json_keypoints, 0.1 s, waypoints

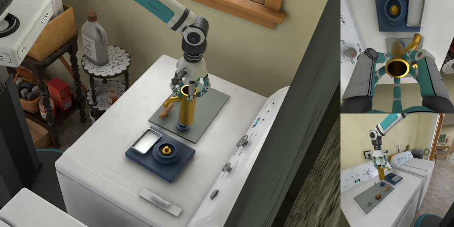R 728 -31 220, -1 0 -100, -21 98 0, 49, tips 0 -32 145, 30 -10 146, 19 26 146, -20 26 146, -31 -10 145. Base. Camera 791 -1041 1190, -8 68 -73, 98 17 5
{"arm": {"points": [729.0, -30.8, 339.6, 735.5, -64.4, 219.6, 721.2, 2.9, 219.7], "thumb": [0.0, -31.6, 145.4], "index": [30.1, -9.6, 145.5], "middle": [19.4, 26.1, 145.7], "ring": [-19.7, 26.5, 145.6], "little": [-30.9, -10.1, 145.4]}, "base": [0.0, 0.0, 0.000]}

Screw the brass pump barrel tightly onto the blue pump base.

{"arm": {"points": [716.6, -68.4, 349.9, 715.0, -95.5, 229.9, 716.2, -41.3, 229.9], "thumb": [0.0, -5.8, 131.4], "index": [-5.9, 2.2, 122.5], "middle": [-4.5, -4.0, 121.8], "ring": [3.3, -4.3, 122.6], "little": [4.9, 1.9, 123.4]}, "base": [0.3, 0.3, 0.000]}
